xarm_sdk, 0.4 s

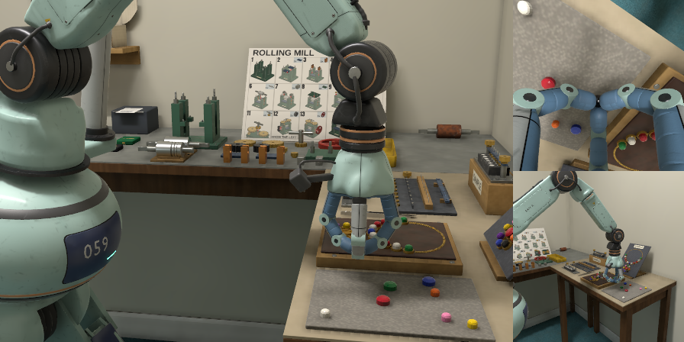R 502 -12 43, 1 -1 -100, -21 98 -1, 6, tips 0 -12 132, 9 5 132, -9 5 132. Camera 682 -789 367, -38 89 -25, 92 39 -1
arm.set_servo_cartesian([502.2, -11.8, 43.1, -179.6, 0.2, -167.9])
arm.set_gripper_position(36)
arm.move_thumb(0.0, -11.6, 132.4)
arm.move_index(9.2, 5.0, 132.4)
arm.move_middle(-9.3, 5.4, 132.4)

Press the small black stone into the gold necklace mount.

arm.set_servo_cartesian([457.9, 69.8, 42.1, -179.7, -0.2, -153.8])
arm.set_gripper_position(0)
arm.move_thumb(0.0, -1.6, 125.3)
arm.move_index(-2.8, -1.9, 123.4)
arm.move_middle(2.6, -2.5, 122.4)
